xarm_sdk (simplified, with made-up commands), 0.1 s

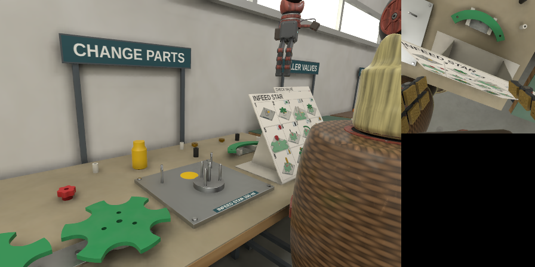R 287 -408 1143, 0 0 -100, 0 -100 0, 132. Base. Camera 182 525 1140, 41 -88 -23, -90 -43 2
arm.set_servo_cartesian([286.9, -408.2, 1142.9, -179.9, 0.1, 0.0])
arm.set_gripper_position(850)
base.move(0.0, 0.0, 0.0)

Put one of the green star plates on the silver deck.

arm.set_servo_cartesian([286.9, -394.8, 1138.9, -179.8, 0.2, -0.5])
base.move(0.1, 0.0, 0.0)
